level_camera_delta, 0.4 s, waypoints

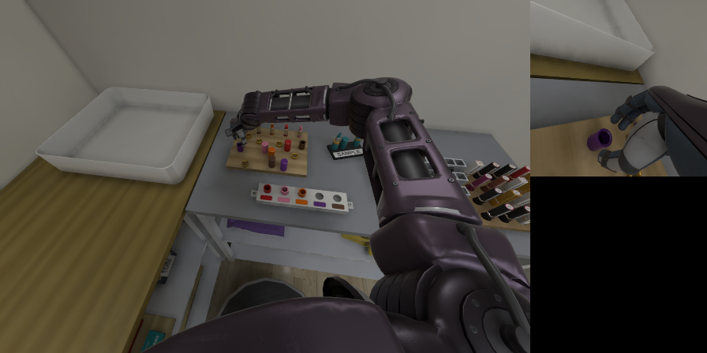R -87 457 481, 0 100 0, -54 0 84, 34, tips 13 16 104, 20 63 105, 6 63 105, -9 34 56, -18 32 50. Head -14 54. Camera 527, 0 81 58, 100 0 0

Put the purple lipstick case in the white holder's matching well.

R497506504501500500501t500500500m500500500r500499499l500500500
